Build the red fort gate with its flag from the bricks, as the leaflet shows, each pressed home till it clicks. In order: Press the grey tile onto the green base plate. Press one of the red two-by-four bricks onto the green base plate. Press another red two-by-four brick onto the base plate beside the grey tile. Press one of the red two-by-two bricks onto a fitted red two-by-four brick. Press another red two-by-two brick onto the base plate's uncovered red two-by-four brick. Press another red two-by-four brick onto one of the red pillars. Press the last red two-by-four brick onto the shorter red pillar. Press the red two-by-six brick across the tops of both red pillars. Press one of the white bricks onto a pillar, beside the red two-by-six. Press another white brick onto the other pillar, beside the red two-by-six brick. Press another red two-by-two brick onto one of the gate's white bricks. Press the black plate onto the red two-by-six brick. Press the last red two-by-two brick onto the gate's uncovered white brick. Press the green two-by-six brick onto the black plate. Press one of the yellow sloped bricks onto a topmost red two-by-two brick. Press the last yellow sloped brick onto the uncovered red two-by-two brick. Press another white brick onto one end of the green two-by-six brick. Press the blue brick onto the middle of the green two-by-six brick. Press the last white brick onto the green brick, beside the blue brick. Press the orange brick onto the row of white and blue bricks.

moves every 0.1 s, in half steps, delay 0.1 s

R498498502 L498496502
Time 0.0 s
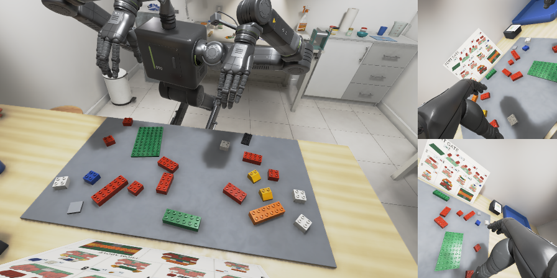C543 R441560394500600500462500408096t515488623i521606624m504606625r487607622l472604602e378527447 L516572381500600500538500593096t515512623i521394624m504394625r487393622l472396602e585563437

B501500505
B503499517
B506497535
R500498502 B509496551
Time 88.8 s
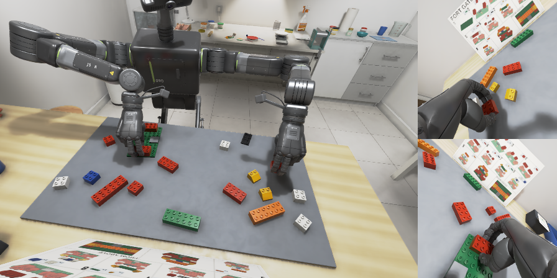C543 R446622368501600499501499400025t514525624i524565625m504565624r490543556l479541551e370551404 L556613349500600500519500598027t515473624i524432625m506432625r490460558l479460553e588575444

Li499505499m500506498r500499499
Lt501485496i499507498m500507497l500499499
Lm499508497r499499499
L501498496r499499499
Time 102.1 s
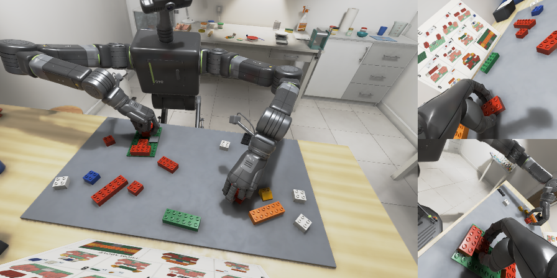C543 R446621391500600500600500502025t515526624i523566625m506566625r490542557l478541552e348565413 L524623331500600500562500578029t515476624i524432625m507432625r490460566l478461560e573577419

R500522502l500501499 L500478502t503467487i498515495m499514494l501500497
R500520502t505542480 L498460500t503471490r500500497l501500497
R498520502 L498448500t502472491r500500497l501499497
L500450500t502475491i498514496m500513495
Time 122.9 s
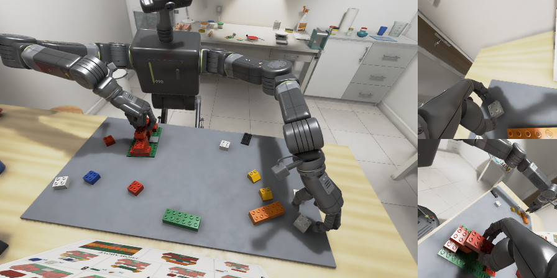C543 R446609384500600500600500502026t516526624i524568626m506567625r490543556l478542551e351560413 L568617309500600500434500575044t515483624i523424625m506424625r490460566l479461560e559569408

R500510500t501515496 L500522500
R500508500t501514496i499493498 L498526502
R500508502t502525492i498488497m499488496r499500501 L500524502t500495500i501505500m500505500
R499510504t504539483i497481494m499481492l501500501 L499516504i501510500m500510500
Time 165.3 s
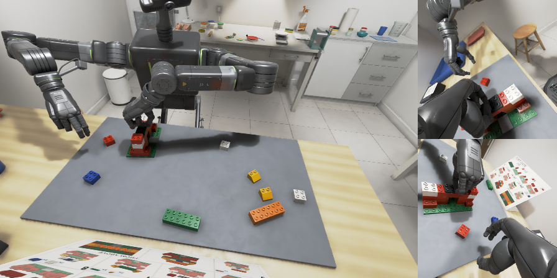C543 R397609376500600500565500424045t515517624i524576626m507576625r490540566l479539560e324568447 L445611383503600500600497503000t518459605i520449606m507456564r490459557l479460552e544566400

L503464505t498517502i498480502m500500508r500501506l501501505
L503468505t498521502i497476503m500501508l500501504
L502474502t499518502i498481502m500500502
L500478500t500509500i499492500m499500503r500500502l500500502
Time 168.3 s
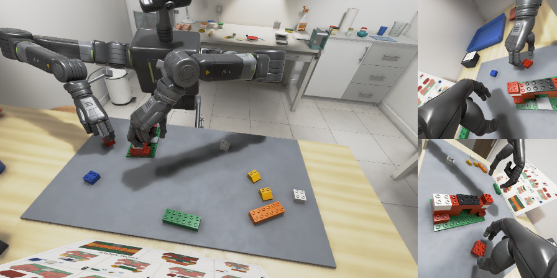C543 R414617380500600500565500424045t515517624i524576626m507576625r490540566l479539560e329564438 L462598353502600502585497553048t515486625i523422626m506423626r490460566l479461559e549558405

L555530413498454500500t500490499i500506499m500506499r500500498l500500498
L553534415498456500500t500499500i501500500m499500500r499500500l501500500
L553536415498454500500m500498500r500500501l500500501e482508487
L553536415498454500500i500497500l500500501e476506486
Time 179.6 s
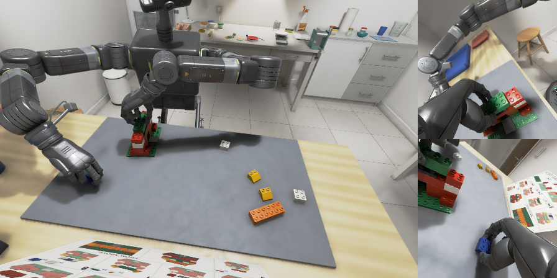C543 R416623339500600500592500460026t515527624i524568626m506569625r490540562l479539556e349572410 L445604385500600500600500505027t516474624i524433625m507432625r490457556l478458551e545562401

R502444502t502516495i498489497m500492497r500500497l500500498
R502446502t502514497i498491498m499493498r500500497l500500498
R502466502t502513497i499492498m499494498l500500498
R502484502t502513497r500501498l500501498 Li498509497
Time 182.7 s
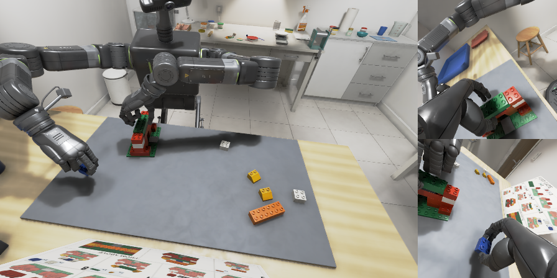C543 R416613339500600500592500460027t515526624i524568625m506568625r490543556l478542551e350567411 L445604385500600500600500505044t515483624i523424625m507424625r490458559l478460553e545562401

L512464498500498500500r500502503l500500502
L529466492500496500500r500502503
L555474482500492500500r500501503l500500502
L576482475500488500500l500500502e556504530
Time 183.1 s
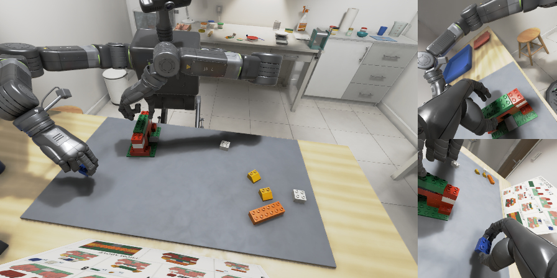C543 R416613339500600500592500460027t515526624i524568625m506568625r490543556l478542551e350567411 L447597384500600500600500506044t515483625i524424625m507424625r490461563l478460557e546560403

L591490469500486500500r500499501e562508535
L600494466500484500500r500499501l500500501e565514540
L604504462500484500500e565522542
L606506463500484500500
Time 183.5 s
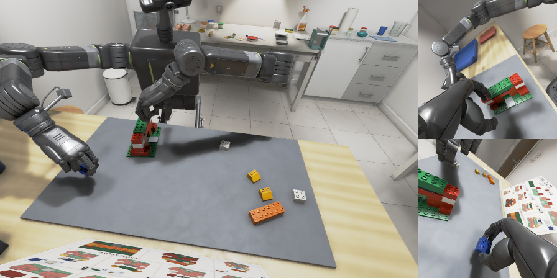C543 R416613339500600500592500460027t515526624i524568625m506568625r490543556l478542551e350567411 L464595377500600500599500516044t515483625i524424625m507424625r490460565l478460559e558561409

L606514463500484500500l501501501
L604518464500484500500
L604522462500484498500e543520540
L602524464500484498500
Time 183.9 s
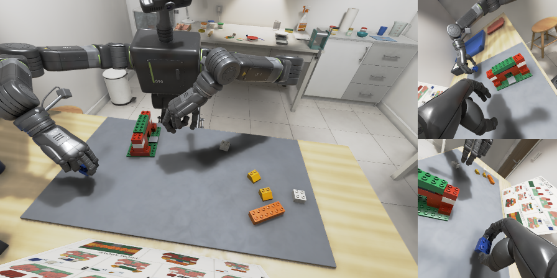C543 R416613339500600500592500460027t515526624i524568625m506568625r490543556l478542551e350567411 L485597369499600500596501527044t515483625i524424625m507424625r490460566l479461560e570567418

L602526464498484500500
L602530464498484500500
L602530462500484498500
L602530462500484498500e519516525
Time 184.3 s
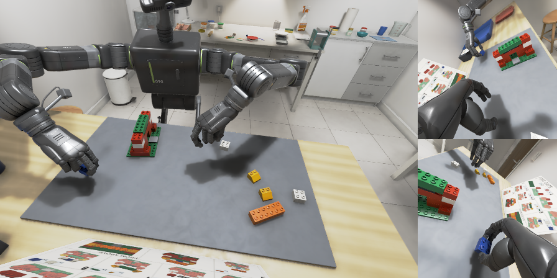C543 R416613339500600500592500460027t515526624i524568625m506568625r490543556l478542551e350567411 L506603361499600500593501538044t515483625i524424625m507424625r490460566l479461560e578572426

L602532464500484500500e515514520
L600532466500484500500e512514516
L596532467500484498500e508516511
L585530470498486498500e505514507
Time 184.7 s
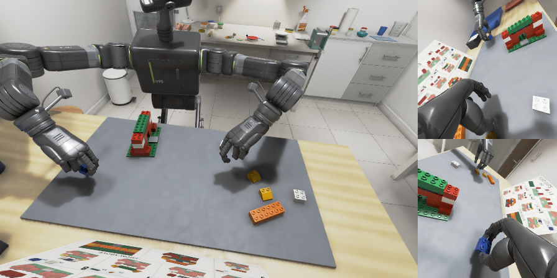C543 R416613339500600500592500460027t515526624i524568625m506568625r490543556l478542551e350567411 L527610353499600500588501548044t515483625i524424625m507424625r490460566l479461560e582575431

L562526477498490500500e502510500
L540524486498494500500
L517514494500496498500
hold
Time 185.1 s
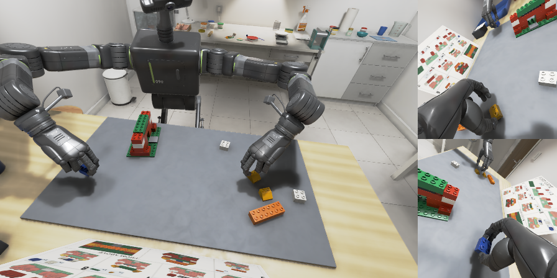C543 R416613339500600500592500460027t515526624i524568625m506568625r490543556l478542551e350567411 L541616347499600500584501554044t515483625i524424625m507424625r490460566l479461560e583577432

hold
hold
L500498502
L498504502
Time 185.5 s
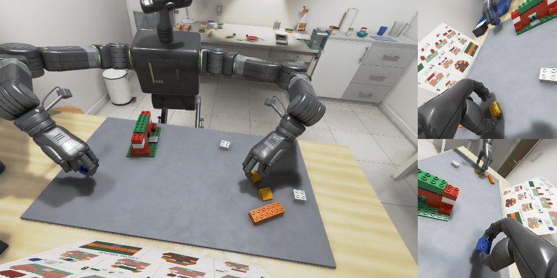C543 R416613339500600500592500460027t515526624i524568625m506568625r490543556l478542551e350567411 L541617347500600500583500555044t515483625i524424625m507424625r490460566l479461560e583578432

L497514504500502500500
L495524503
L498528502
L498524502t500494500i500505500m500505500
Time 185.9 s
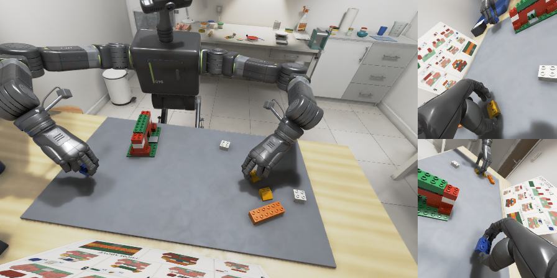C543 R416613339500600500592500460027t515526624i524568625m506568625r490543556l478542551e350567411 L541621347500600500584500554044t515483625i524424625m507424625r490460566l479461560e583579432

L500516502i500510500
L500508502498500500500t500495500i500504500m500505500
Lt500495500i500504500m500505500
Lt500495500i500502500m500504500
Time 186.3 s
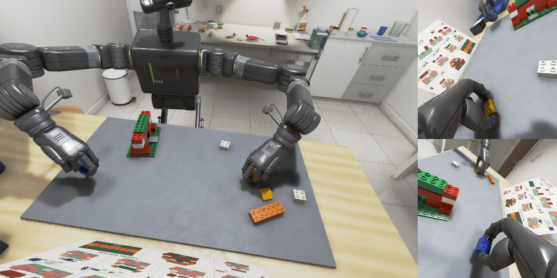C543 R416613339500600500592500460027t515526624i524568625m506568625r490543556l478542551e350567411 L541624347500600500584500554032t515477625i524431625m507430625r490460566l479461560e583580432

Lt501491498i500505499m499504499l500500499
L498498502t502480494i499510498m499508497r500500497l500500498
Lt502475491i498512496m499511495l501500497
L498488502t502479493i498511497m500510496r500500497
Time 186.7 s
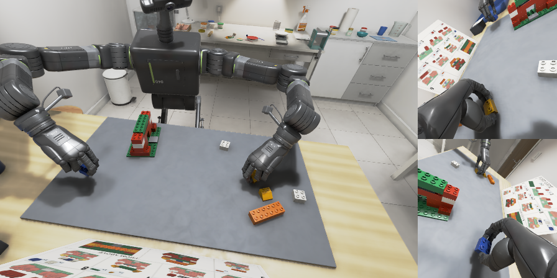C543 R416613339500600500592500460027t515526624i524568625m506568625r490543556l478542551e350567411 L541624347500600500584500554027t515473624i524432625m506432625r490460564l479461558e583580433

L498472502t502480494i499513497m500511496r500500497l501500497
L492454503i499512497m500510497
Ri500494499m499494498r500501500 L477444507500504500500t501480494r499500497l500500498
L454440512500508500500t501482495i499510497m500509497r499500497l500500498
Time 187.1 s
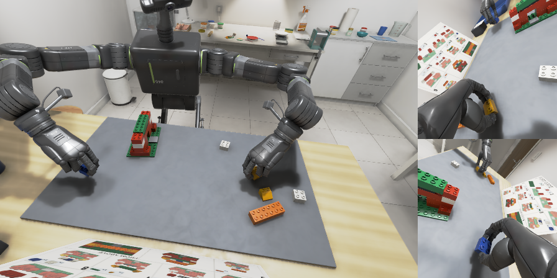C543 R416613339500600500592500460027t515526624i524568625m506568625r490543556l478542551e350567411 L540618347500600500584500554026t515474624i524433625m506432625r491460561l480461555e583579432

L427440516500512500500t501484496i499509498m500508498l500500498e486476482
L406446521500514500500t501485497r500499498l500499498e481472475
Rt500511498m500495498 L391450525500516500500t501486497i499508498m499507498e476474468
L387454526500518500500t501487497i499507498m499506498r500499499l500499499e471478462
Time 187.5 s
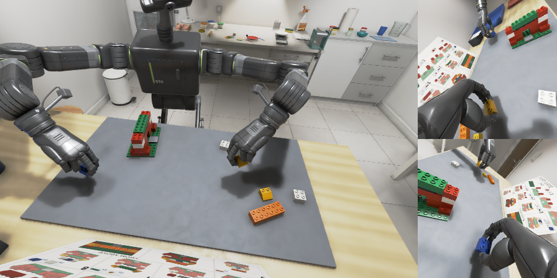C543 R416613339500600500592500460027t515526624i524568626m506568625r490543556l478542551e350567411 L525607351500600499588500547027t515475624i524433625m507433625r490460558l479460552e581574429

Rt500510498 L385458526500520500500t501489497i499506498m500505498r500499499l500499499e466480457
Ri500495499 L383462526500520500500t501490498i499505499m500504499e462478456
Rt501509498m500496499 L383466526500518502500t501491498r500499499l500499499e456476453
Ri499496499m500497499 L385472528500518502500t501489497m500505498r500498499e452478453
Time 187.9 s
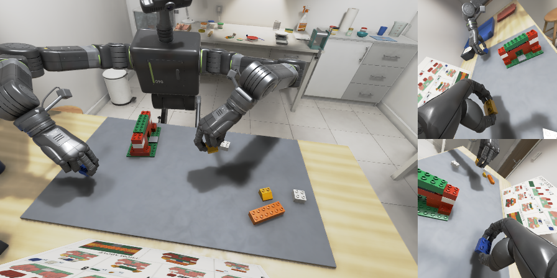C543 R416613339500600500592500460027t515525625i525567626m506568625r490543556l478542551e350567411 L502599356500600499594500534027t515475624i524433625m506432625r490459557l478459551e574570421

Rt501508498i499496499 L385476526500518500500t501489498e445478450
L383480526500518500500e440478451
Rr500500501 L385486526500518500500t501488497i499506498e434482450
Rt501510498i499495499m500495499 L387492526500518502500e434484454
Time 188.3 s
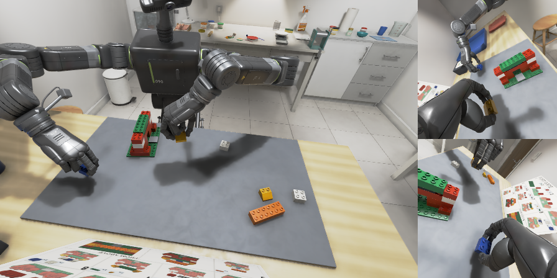C543 R416613339500600500592500460028t515525624i524568626m506568625r490543556l478542551e350567411 L479595361501600500597500522027t515475624i523433625m507432625r490457556l478459551e563565412

Rt502512497i499494498m500495498 L385498526500518502500t501489497
Rt502513497i499493498m500494498r500500499 L391504525500518502500t501487497i500507499m499506498
L398506524500516500500t502484496i499508498m499507497
Rt501514497m499494498 L418512521500512500500t502483496i499509498
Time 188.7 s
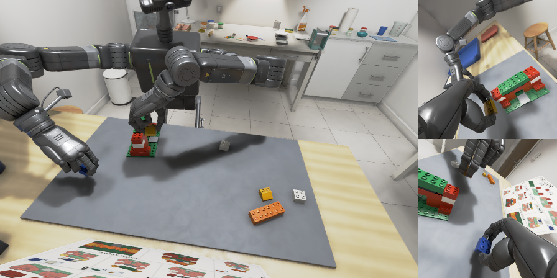C543 R416613339500600500592500460027t515526624i524567625m506568625r490543556l478542551e350567411 L456596366500600500600500510027t515475624i524433625m506432625r490457556l478459551e549562403

L441518514500510502500t502484496m500507498e454502479
L468516510500506502500i499508498e475506488
L489508505e489504494
hold
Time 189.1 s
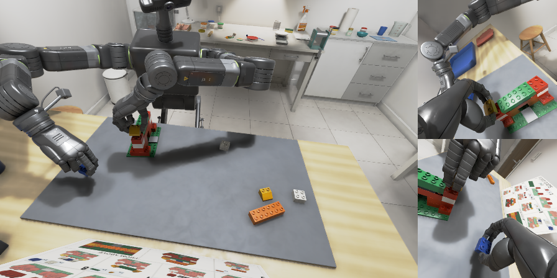C543 R416613339500600500592500460027t515526624i524567625m506568625r490543556l478542551e350567411 L445599369500600500600500504027t515475624i524433625m506433625r490457556l478459551e540562399

Lt501486497m500506498
Rt501512497m500495498
L502498502i499507498
Lt501487497
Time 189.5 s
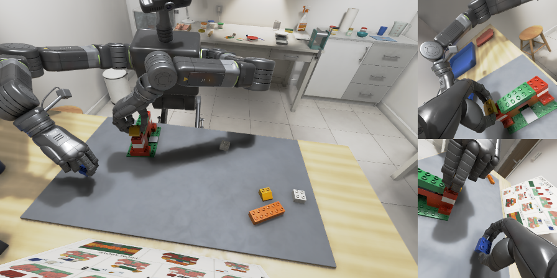C543 R416613339500600500592500460027t515526624i524567625m506568625r490543556l478542551e350567411 L445599369500600500600500504027t515475624i523433625m507433625r490457556l478459551e540563399

Rt501513497 L502500502t501488497m499505498
L502506500500498500500
L502510500
L502514502500498500500t501486497
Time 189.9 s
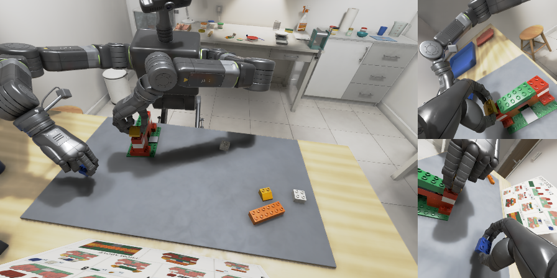C543 R416613339500600500592500460027t515526624i524567625m506568625r490543556l478542551e350567411 L445600369500600500600500505027t515475624i523433625m506433625r490457556l478459551e540563399

L501510504m500506498
L501506504t501485496
L501500506
L501500508
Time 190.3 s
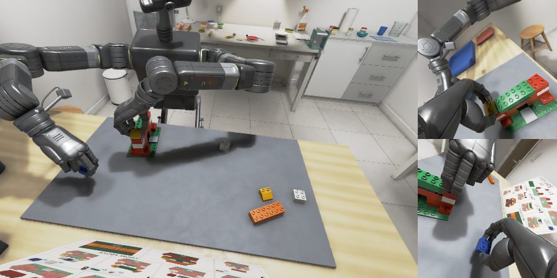C543 R416613339500600500592500460027t515526624i524567625m506568625r490543556l478542551e350567411 L445602369500600500600500505027t515475624i523433625m506433625r490457556l478459551e540564399

L501498508
L501498506
L501502504t503475492i499513496m500511496r499500501l500500501
L502506502t505461484i498520493m499518492
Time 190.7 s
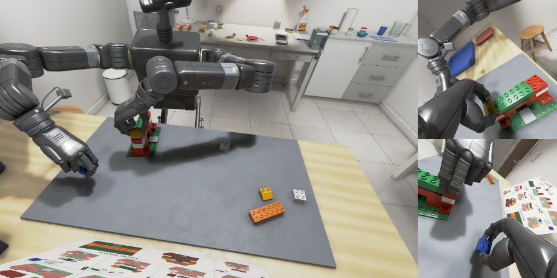C543 R416613339500600500592500460027t515526624i524567625m506568625r490543556l478542551e350567411 L445602370500600500600500505027t515475624i523433625m506433625r490457556l478459551e541564399

L502512502t505458481i497522492m499520491
L502518502t505458480i497522492m499520491l501500500
L502522502r500500499
L502522500
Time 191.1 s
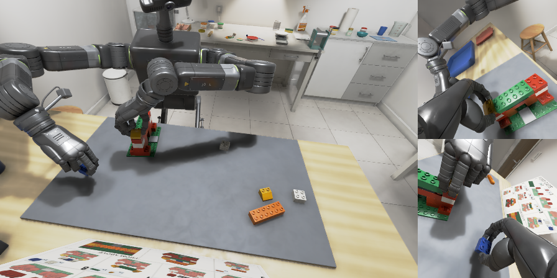C543 R416613339500600500592500460027t515526624i524567625m506568625r490543556l478542551e350567411 L445604370499600500600501505025t514473624i524434625m506433624r489457557l478459552e541565399

L500522502l500500499
L500522502
hold
L502522502
hold
L502520502t504467487i498517495m500515494
L502514502t501488497i499506498m500505498
L502506502t500501500i500499500m499500500
